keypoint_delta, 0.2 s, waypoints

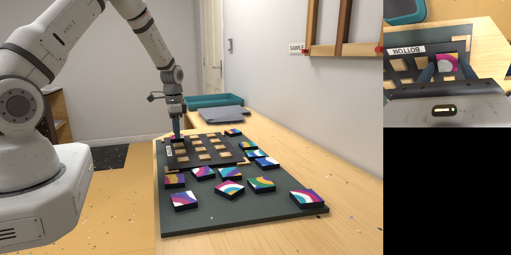R -77 300 955, 0 100 0, -15 0 99, 66. Base. Camera 1156, -2 28 96, 100 6 0

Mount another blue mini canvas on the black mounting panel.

R502477474501500499499500499 B500500500
